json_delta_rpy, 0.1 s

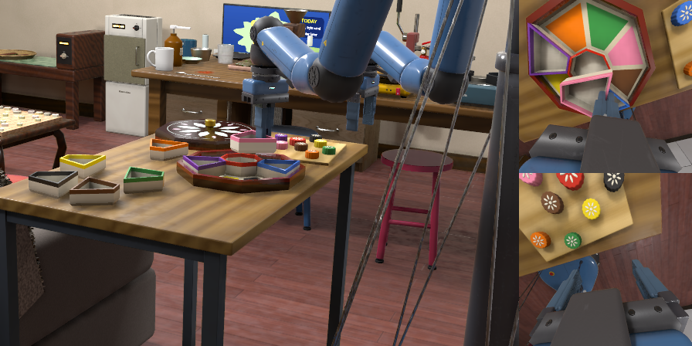R 366 -409 87, 0 0 -100, 0 -100 0, 94. L 460 -70 100, -1 0 -100, -46 -89 0, 3. Base. Camera -384 1455 480, 47 -84 -26, -87 -50 5

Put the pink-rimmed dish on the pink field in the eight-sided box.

{"left": {"position": {"x": 13.9, "y": -23.1, "z": 0.6}, "rotation": {"roll": -0.1, "pitch": 0.0, "yaw": 8.8}, "grip": 0.01}}
